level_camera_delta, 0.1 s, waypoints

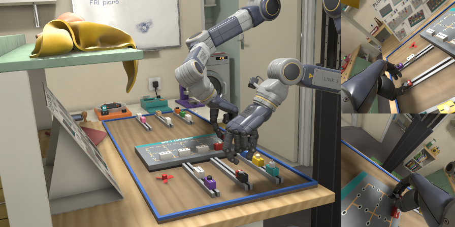R 151 352 1098, 0 100 0, 95 0 30, 13, tips 15 32 124, 23 60 125, 6 59 125, -10 43 56, -22 42 51. L 159 338 849, 0 100 0, 95 0 31, 26, tips 15 -26 124, 24 -67 125, 6 -67 125, -10 -40 66, -22 -39 60. Base. Camera 424, -2 24 97, 100 6 0

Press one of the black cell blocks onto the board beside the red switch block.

R500499500500500500487t502519493i499491497m499489495r500499500l501498502 L499500502500500500499t500500500i499500500m500500500r500500500l500500500 B501501500
